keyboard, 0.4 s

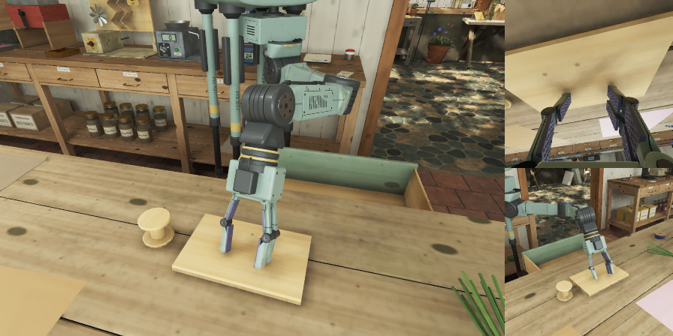R -14 377 327, -16 86 -49, 88 -9 -46, 61. Camera 414, 0 55 84, 100 0 0

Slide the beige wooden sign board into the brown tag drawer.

> a8 r27 s17 k2 q1 j1 x1
